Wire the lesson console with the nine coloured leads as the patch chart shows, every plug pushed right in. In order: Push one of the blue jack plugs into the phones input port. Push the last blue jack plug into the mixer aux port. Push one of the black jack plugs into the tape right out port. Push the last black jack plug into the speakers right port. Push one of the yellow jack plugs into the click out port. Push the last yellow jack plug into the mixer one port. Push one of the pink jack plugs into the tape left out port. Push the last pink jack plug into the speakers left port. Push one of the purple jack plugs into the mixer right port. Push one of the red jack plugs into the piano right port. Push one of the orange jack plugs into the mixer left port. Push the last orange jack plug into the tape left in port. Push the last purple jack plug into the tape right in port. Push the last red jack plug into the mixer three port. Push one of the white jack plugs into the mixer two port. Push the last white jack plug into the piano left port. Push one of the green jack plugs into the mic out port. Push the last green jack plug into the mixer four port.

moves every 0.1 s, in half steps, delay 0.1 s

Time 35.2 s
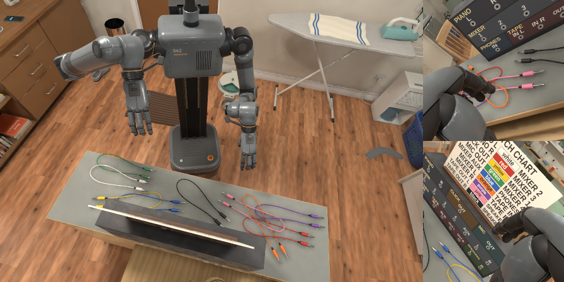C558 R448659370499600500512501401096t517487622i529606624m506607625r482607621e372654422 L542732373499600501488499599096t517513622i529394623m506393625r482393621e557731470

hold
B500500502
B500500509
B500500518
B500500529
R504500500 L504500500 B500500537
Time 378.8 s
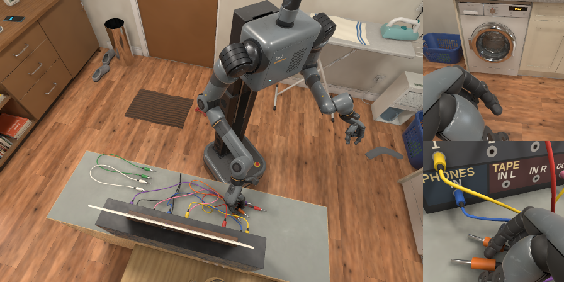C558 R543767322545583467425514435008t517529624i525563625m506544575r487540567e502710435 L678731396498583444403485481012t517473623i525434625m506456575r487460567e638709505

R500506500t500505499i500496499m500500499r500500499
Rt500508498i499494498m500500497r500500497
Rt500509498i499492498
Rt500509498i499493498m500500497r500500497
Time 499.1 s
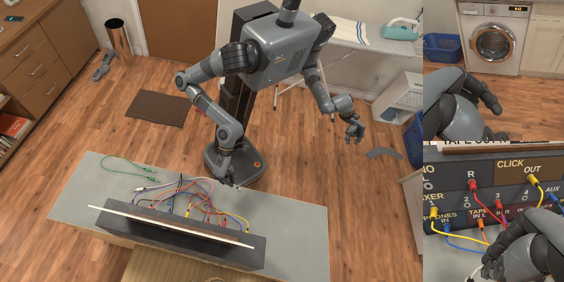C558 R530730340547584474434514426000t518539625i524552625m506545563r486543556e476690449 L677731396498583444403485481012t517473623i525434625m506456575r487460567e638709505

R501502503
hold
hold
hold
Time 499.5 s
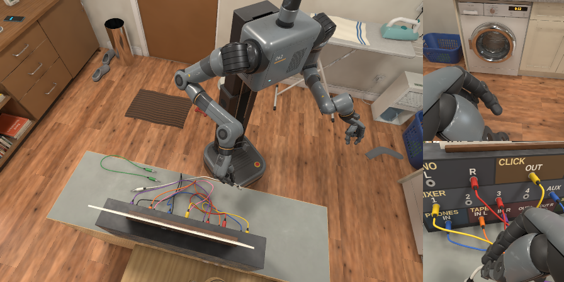C558 R530730341547584474434514426000t518539625i524552625m506545563r486543556e476690450 L677731396498583444403485481012t517473623i525434625m506456575r487460567e638709505

hold
hold
hold
hold
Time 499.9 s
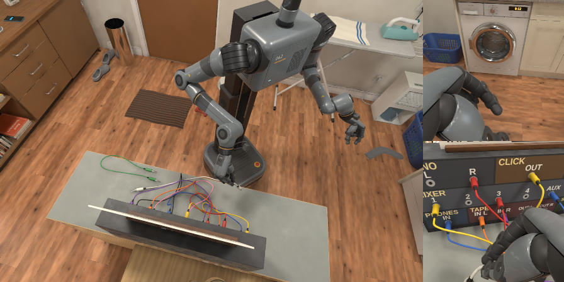C558 R530730341547584474434514426000t518539625i524552625m506545563r486543556e476690450 L677731396498583444403485481012t517473623i525434625m506456575r487460567e638709505

hold
hold
hold
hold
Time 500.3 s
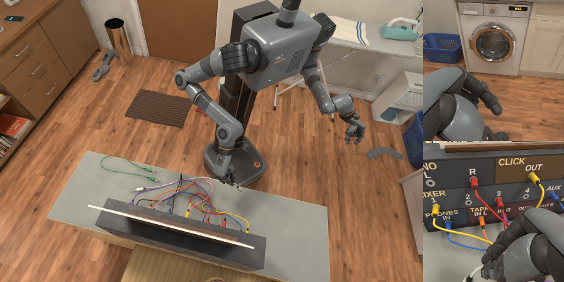C558 R530730341547584474434514426000t518539625i524552625m506545563r486543556e476690450 L677731396498583444403485481012t517473623i525434625m506456575r487460567e638709505

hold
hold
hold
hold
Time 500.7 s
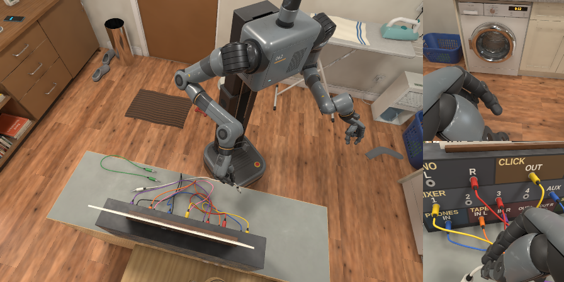C558 R530730341547584474434514426000t518539625i524552625m506545563r486543556e476690450 L677731396498583444403485481012t517473623i525434625m506456575r487460567e638709505

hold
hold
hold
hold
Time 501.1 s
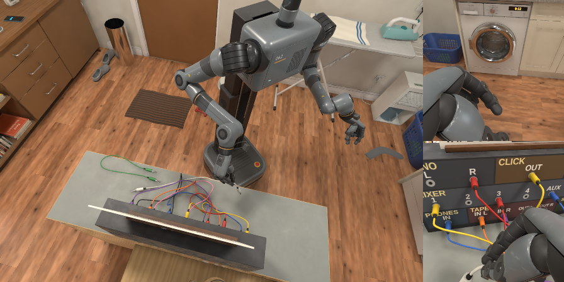C558 R530730341547584474434514426000t518539625i524552625m506545563r486543556e476690450 L677731396498583444403485481012t517473623i525434625m506456575r487460567e638709505

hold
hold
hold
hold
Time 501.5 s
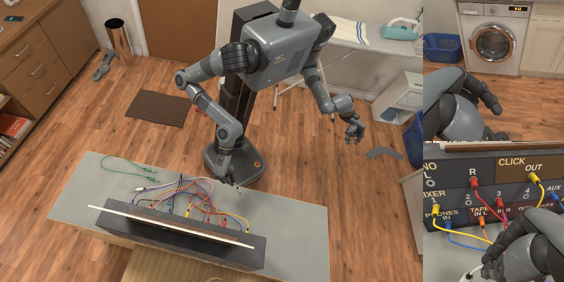C558 R530730341547584474434514426000t518539625i524552625m506545563r486543556e476690450 L677731396498583444403485481012t517473623i525434625m506456575r487460567e638709505

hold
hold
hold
R501502498
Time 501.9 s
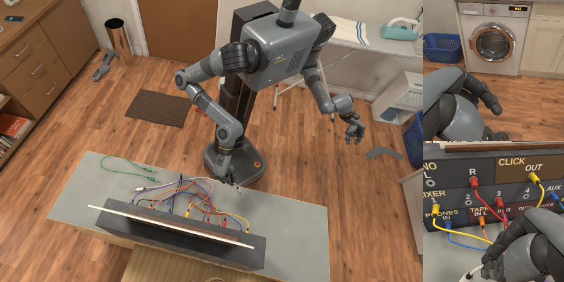C558 R530730341547584474434514426000t518539625i524552625m506545563r486543556e476690450 L677731396498583444403485481012t517473623i525434625m506456575r487460567e638709505

R509510494
R519520486500502500500
R531530477500504500500
R538538470500506500500
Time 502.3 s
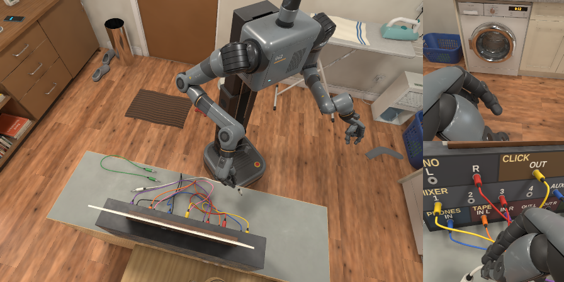C558 R534734338547584474433514427000t518539625i524552625m506545563r486543556e479694446 L677731396498583444403485481012t517473623i525434625m506456575r487460567e638709505

R536544471500506500500
R531544475500504500500e526528471
R515544484e515516481
R501544491e509508494
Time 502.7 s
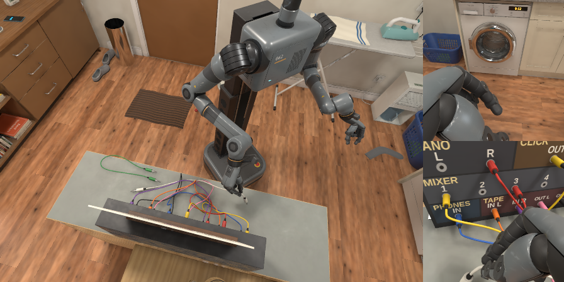C558 R540744332546584472431514429000t518539625i524552625m506545563r486543556e485701440 L678731396498583444403485481012t517473623i525434625m506456575r487460567e638709505

R490544501e503500507
R481544507e499494513
R472544513e496490521
R468544517e494490525
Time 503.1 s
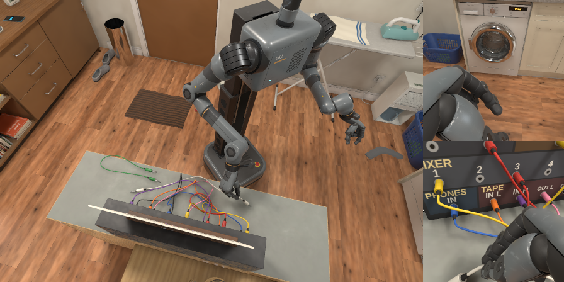C558 R536753333546584472431514429000t518539625i524552625m506545563r486543556e485700442 L678731396498583444403485481012t517473623i525434625m506456575r487460567e638708505

R469542518e495490523
R471540515e497492519
R474538514e499494516
R477536514e500496514
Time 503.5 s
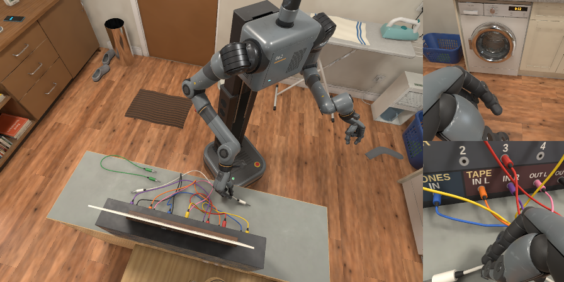C558 R530762336546584472431514429000t518539625i524552625m506545563r486543556e484698446 L677731396498583444403485481012t517473623i525434625m506456575r487460567e638709505

R481530511e502498511
R486520507e503498507
R492510505t500508497i499492497m500499502r500499502e501498503
Rt499497498i500504499m500498507r500497506
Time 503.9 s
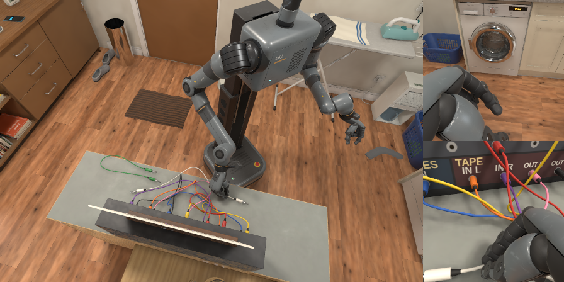C558 R527767338546584472431514429000t517539625i524552625m506545564r486543556e485698448 L677731396498583444403485481012t517473623i525434625m506456575r487460567e638709505

Rt499489499i501512500m500500508r500499507
Rt500488499i501514499m500501507r500500507
Rt500490500i501511500m500500505r500500505
Rt500496500i500504500
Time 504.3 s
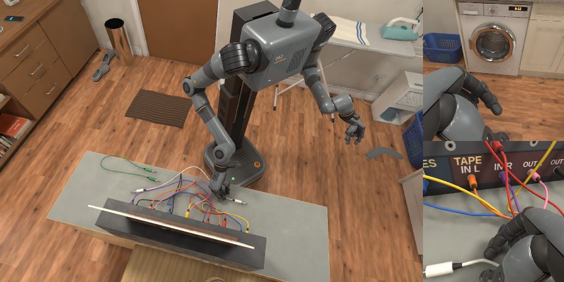C558 R527767338546584472431514429010t517528623i525565625m506544573r487541565e485698448 L677731396498583444403485481012t517473623i525434625m506456575r487460567e638709505

hold
Rm500500501
R499496502
R496490502
R497482501
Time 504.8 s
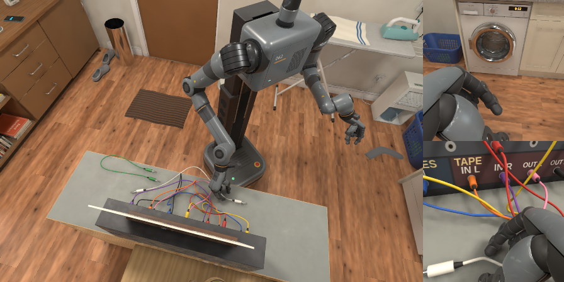C558 R526766338546584472431514429012t517527623i525566625m506544575r487540566e484697448 L677731396498583444403485481012t517473623i525434625m506456575r487460567e638709505

R504476498
R520474491502500504500
R532478483
R531486482502500504500
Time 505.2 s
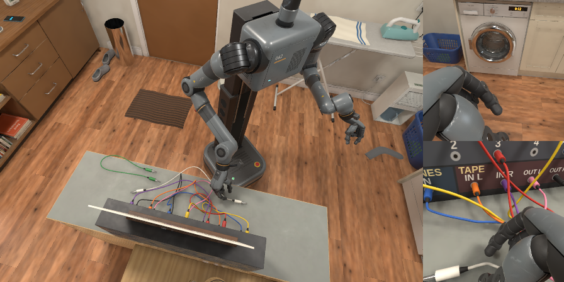C558 R530761337545585473431514429012t517527623i525566625m506544575r487540566e484698446 L677731396498583444403485481012t517473623i525434625m506456575r487460567e638709505

R523492486e504512479
R512496493
hold
hold
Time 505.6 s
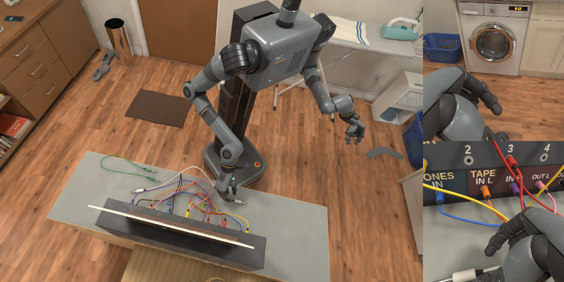C558 R533760335544586473431513429012t517527623i525566625m506544575r487540566e485700443 L677731396498583444403485481012t517473623i525434625m506456575r487460567e638709505

hold
R503502499500494500500
R505504496500484500500
R509506494500474500500
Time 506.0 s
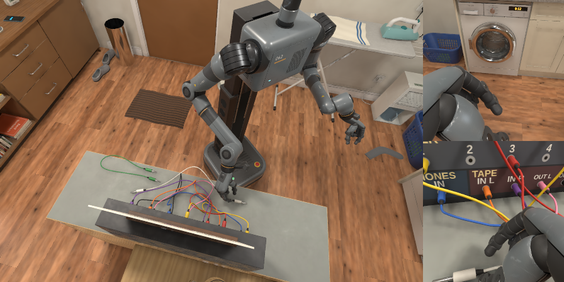C558 R534761335545586476435513426012t517527623i525566625m506544575r487540566e483699442 L678731396498583444403485481012t517473623i525434625m506456575r487460567e638709505

R510508492500468500500t500503500i500497500
R513512491500468500500i500497499
R514514493500472500500t501507498i500494498m500500498r500500499
R516516494500482500500t501500500i500499500m500501500r500500501
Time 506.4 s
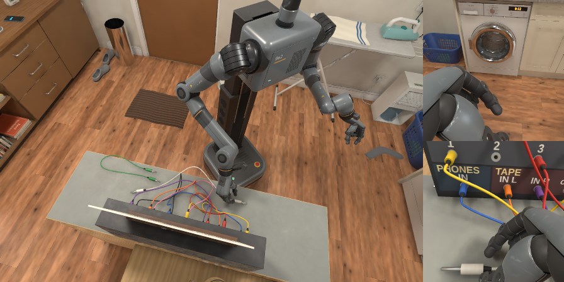C558 R536763333549586486453513413006t517530623i525562624m506544575r487540566e477696436 L677731396498583444403485481012t517473623i525434625m506456575r487460567e638709505

R515520495500490500500t500502500i500498500m500500499r500499500
R511522498t500505499i499495499m500500497r500500497e506506487
R508518498t499500501i500501501m500500501r500500501
R506514499t500501500i500500501m500500501r500500501
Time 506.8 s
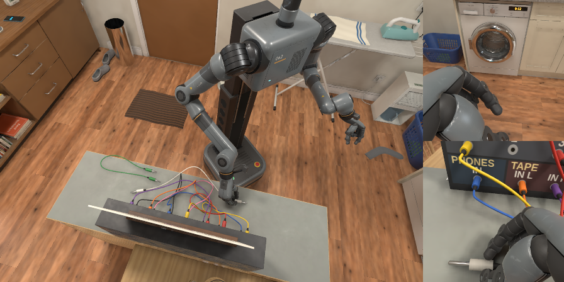C558 R539767332550586488456513411001t517534623i525559624m506544573r487540565e478697433 L678731396498583444403485481012t517473623i525434625m506456575r487460567e638709505

R504510500t500496501i500504501m500500502
Rm500500501
R502506501
Rt500502500i500499500
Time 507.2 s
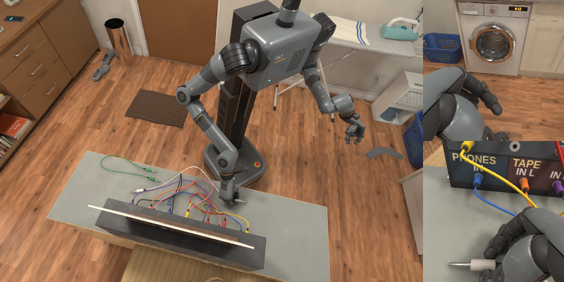C558 R539768332550586488456513411005t517531623i525561624m506544575r487540566e479697433 L677731396498583444403485481012t517473623i525434625m506456575r487460567e638709505

Rt500504500i500497500
hold
Rt500505500i500496500
Rt500503499i500499499
Rt500507498i500495498m500500498r500500498
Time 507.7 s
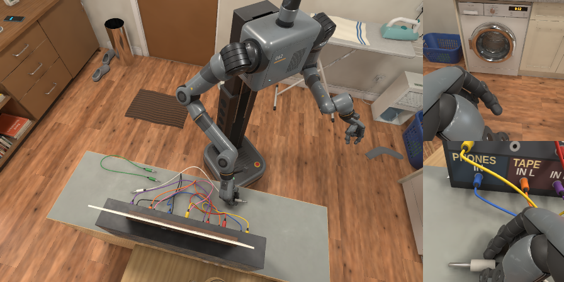C558 R539768333550586488456513411003t517532624i525560625m506544575r487540566e479697433 L677731396498583444403485481012t517473623i525434625m506456575r487460567e638709505

Rt500510497i499492497m500500497r500500497
Rt500511497m500500497r500500497
Ri499492498m500500497r500500497
Rt501511497m500500497r500500497
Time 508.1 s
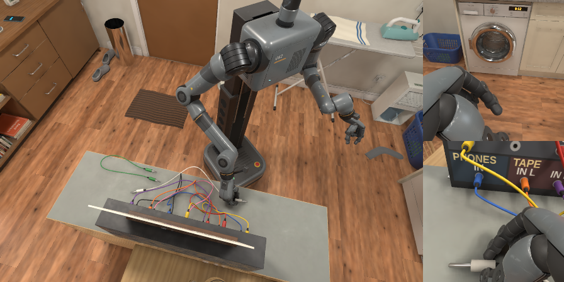C558 R539768333550586488457513411002t517533624i525558624m506544572r487540563e479697433 L678731396498583444403485481012t517473623i525434625m506456575r487460567e638709505

Ri499492497m500500497r500500497
Rt501512497m500500497r500500497
Rm500500497
Rt501514496i499490497m500500497r500501498
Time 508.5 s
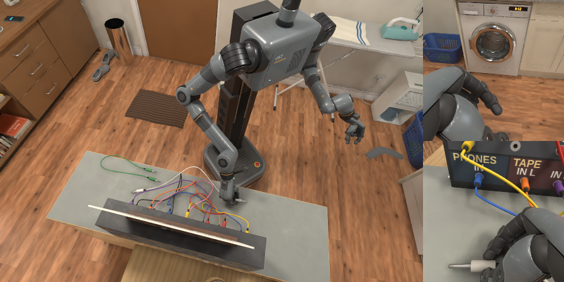C558 R539768333550586488457513411001t517533624i524558624m506544568r487540560e479697433 L678731396498583444403485481012t517473623i525434625m506456575r487460567e638709505

R499504497t502515495i499489496m500500497r500501498
R499502497t502516495i499488495m500500497
Rm500501498r500501499
R498500499i499488495
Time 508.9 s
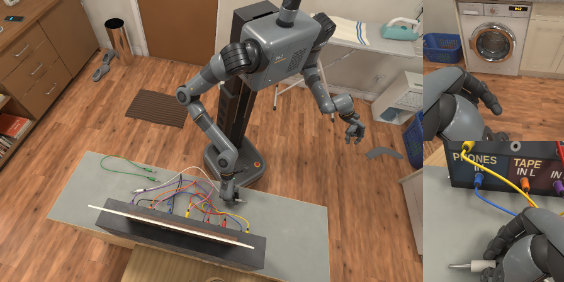C558 R539768332550586488457513411001t516534624i524558624m506544564r487541557e479697433 L678731396498583444403485481012t517473623i525434625m506456575r487460567e638709505

hold
R500500500r500501499
Rt502511497i499492497
R500498500t503507498i500495498
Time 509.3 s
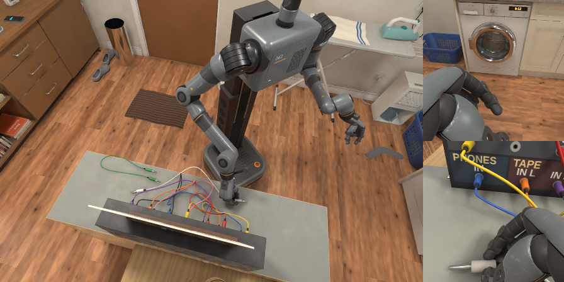C558 R539768332550586488456513411001t516534623i524558624m506545564r486542557e479697433 L678731396498583444403485481012t517473623i525434625m506456575r487460567e638709505

R497494501500502500500r500500501
R497488501500504500500m500500501
R493472503500506500500t502507498
R491456503500510500500
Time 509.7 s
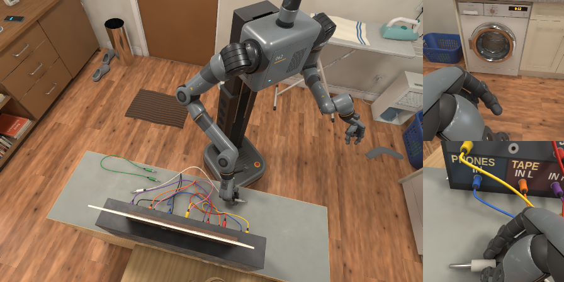C558 R539766333550586487455513412001t517534623i525559624m506545564r486543557e478697435 L677731396498583444403485481012t517473623i525434625m506456575r487460567e638709505

R487448501500516500500e494492513
R488448500500522500500e502498516
R487456499500528500500e515510517
R488462497500534500500t501508498i499492498e527518517
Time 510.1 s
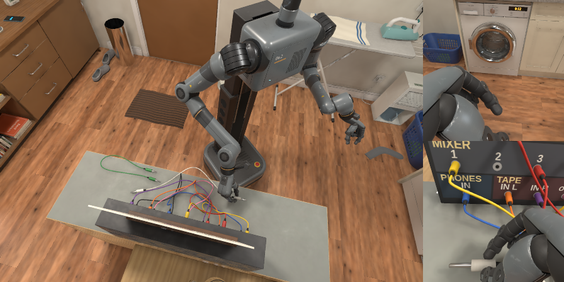C558 R536755333548586481443513419001t517534623i525559624m506545565r486543557e479696438 L677731396498583444403485481012t517473623i525434625m506456575r487460567e638709505

R488464497500536500500t502510497i499490497
R486466496500538500500t502511497i499489497m500500499r500500499
R486468496499538502500t503512496i499488495
R487470494499538502500t503514496i499487495
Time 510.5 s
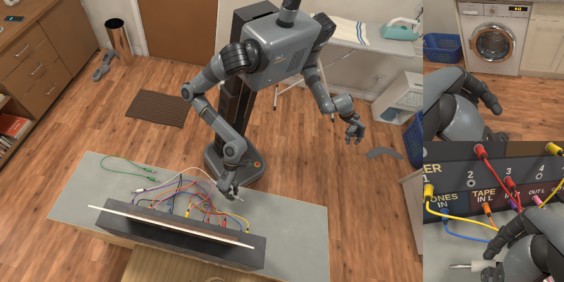C558 R533748332541586469424514437001t516534623i525558625m506545564r486543557e487701441 L677731396498583444403485481012t517473623i525434625m506456575r487460567e638709505

R491476492500538500500t503515495i499486494e541528488
R492482490500538500500i499487495e542528479
R494488487500538500500e548528474
R499492483500538500500e551526469
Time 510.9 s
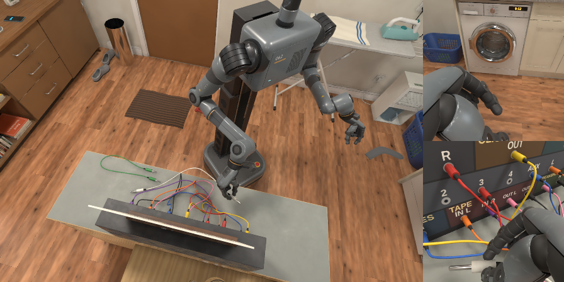C558 R531743330532586460410513458000t516535623i524558624m506545564r486543556e493706439 L677731396498583444403485481012t517473623i525434625m506456575r487460567e638709505

R500494481500538500500e552524464
R499494483501536503500t504510498i499491497e539518458
R498496484501532503500t504506499i499494498e527512458
R499498487500524500500e512508463
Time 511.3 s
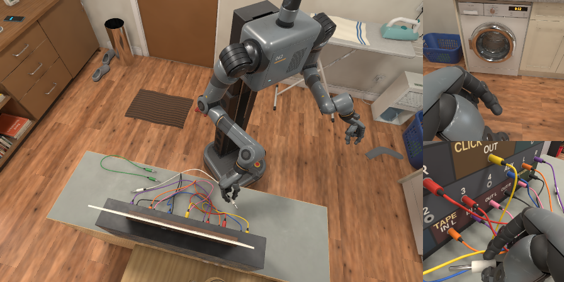C558 R530741325518586452402513487001t516535624i525558625m506545564r486543556e505711429 L678731396498583444403485481012t517473623i525434625m506456575r487460567e638708505

R500498493500514500500t503507498m500500501r500500501e502504478
hold
hold
hold
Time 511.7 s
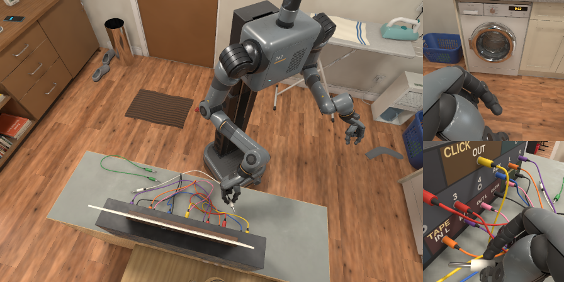C558 R529741324513586451401513496001t517534624i525559625m506545564r486543557e505712426 L677731396498583444403485481012t517473623i525434625m506456575r487460567e638709505

R500502493500508500500
R501502484500520500500
R503502476503528499500
R503504473503534499500
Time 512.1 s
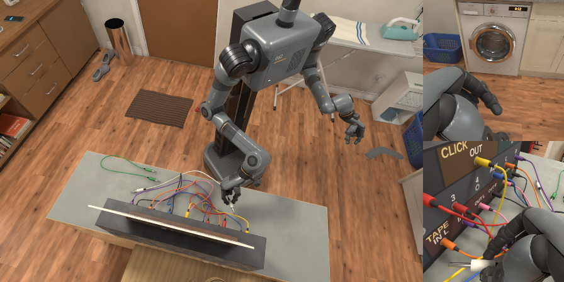C558 R529741321509586450401513505001t517534624i525559625m506545565r486543557e511713421 L677731396498583444403485481012t517473623i525434625m506456575r487460567e638709505

R502504471502538501500
R502504471502538501500
R500506467502536501500
R499508464502536501500
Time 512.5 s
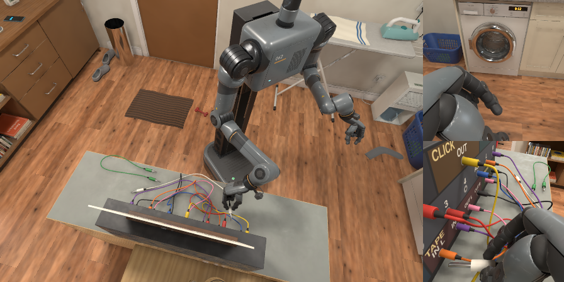C558 R529742315495587451406513532001t517534624i525559625m506545565r486543557e522714410 L678731396498583444403485481012t517473623i525434625m506456575r487460567e638709505

R500506467502530501500e533488445
R500506474500522500500e521488456
R500502486500512500500
R499500497500504500500
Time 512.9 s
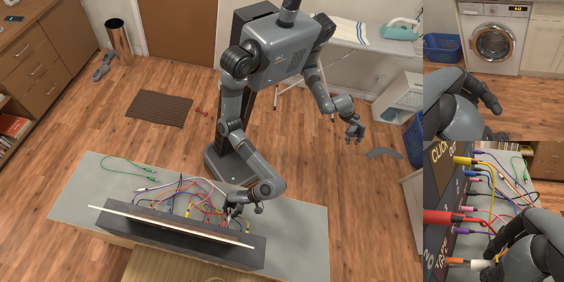C558 R529743308485587453415512551001t517534624i525559625m506545565r486543557e528711401 L678731396498583444403485481012t517473623i525434625m506456575r487460567e638709505

hold
hold
hold
R498500492497500501500
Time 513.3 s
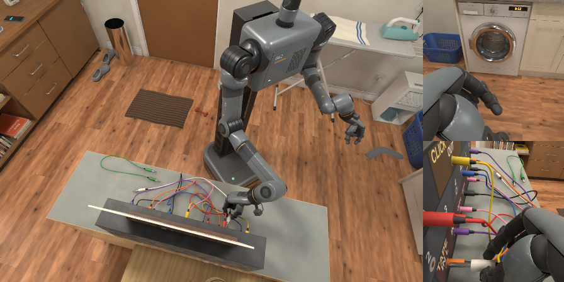C558 R529743308485587454415512551001t517534624i525559625m506545565r486543557e528711401 L677731396498583444403485481012t517473623i525434625m506456575r487460567e638709505

R496498483497498501500
R496498481497498501500
R496498481
R496500483
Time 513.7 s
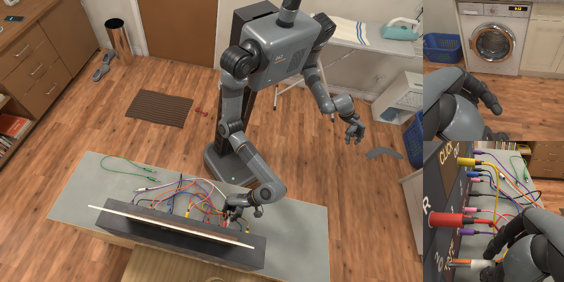C558 R528743305485586452415513550001t517534624i525559625m506545565r486543557e528711398 L677731396498583444403485481012t517473623i525434625m506456575r487460567e638709505

R498500489
R499498494
hold
hold
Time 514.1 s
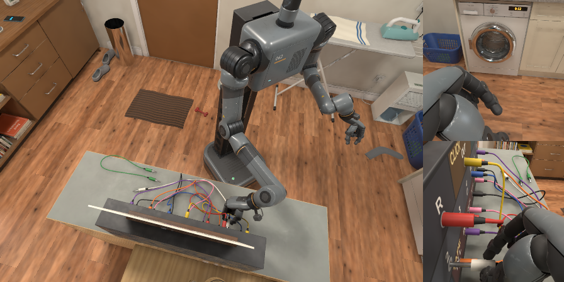C558 R527743303485586452415513550001t517534624i525559625m506545565r486543557e528710397 L677731396498583444403485481012t517473623i525434625m506456575r487460567e638709505

hold
R499502494
R498502489
R498502489
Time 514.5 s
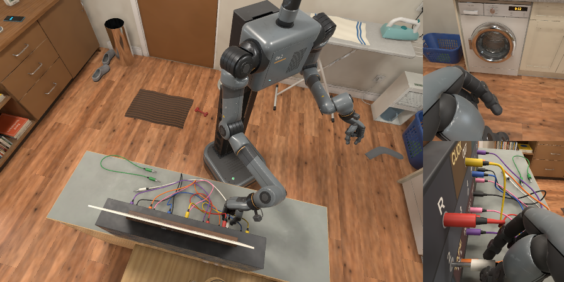C558 R527743302484586452415513551001t517534624i525559625m506545565r486543557e528710396 L677731396498583444403485481012t517473623i525434625m506456575r487460567e638709505

R498502489
Rt500507498
Rt500508498
Rt501509497i499491497
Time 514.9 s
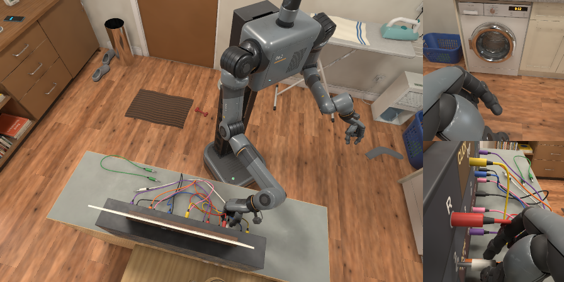C558 R527743301484586452415513551001t516535624i525559625m506545565r486543557e528709395 L678731396498583444403485481012t517473623i525434625m506456575r487460567e638709505

Rt501508498i499493498m500500499
Rt502510497i499490497
R501500498t503515495i499485494
R502500497t503518494i499482493r500500499
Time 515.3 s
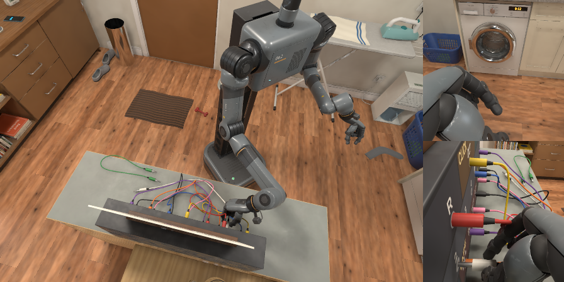C558 R527743300484586452415513551000t516535623i525559625m506545564r486543557e528709395 L677731396498583444403485481012t517473623i525434625m506456575r487460567e638709505

R502500494t503520493i498480492
R501500491t503520492i498479491
R501500487t504520492
R501500484
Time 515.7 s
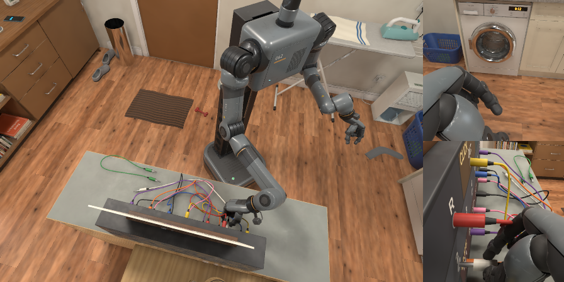C558 R527743300484586452415513551000t514538623i525559625m506545564r486543556e529709394 L677731396498583444403485481012t517473623i525434625m506456575r487460567e638709505

hold
hold
hold
R501502491
Rt505520492i498477490
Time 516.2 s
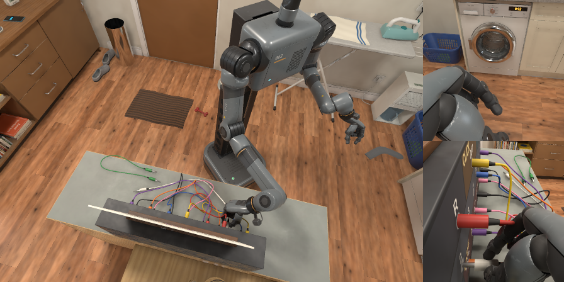C558 R527743299484586451415513551000t513538623i525559625m506545564r486543556e529709393 L677731397498583444403485481012t517473623i525434625m506456575r487460567e638709505

Rt506521492i498476489
R499500490
hold
R499500490
hold
